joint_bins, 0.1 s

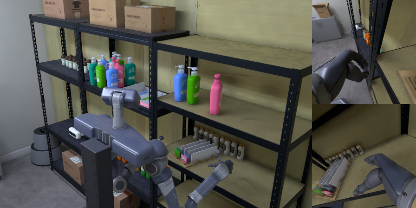R joints 69 32 -45 101 67 -67 35, 541 -274 135, 34 81 -48, 92 -39 0, 96, tips 15 -12 123, 21 106 124, 4 106 125, -13 107 122, -28 104 102. L joints -85 23 71 108 -65 -86 100, 463 196 10, 55 3 -84, 2 -100 -2, 13, tips 15 -33 124, 24 -61 125, 6 -61 125, -10 -40 66, -21 -39 60. Torso joints 716. Base. Camera -823 -1162 1139, 64 67 -37, 72 -69 0

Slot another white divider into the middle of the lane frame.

128 128 128 128 128 128 128 255 128 128 128 128 128 128 128 128 128 128 128 128 128 128 128 128 128 128 128 128 128 128 34 128 128 128 128 128 128 128 128 128 128 128 128 128 128 128 128 129 113 128
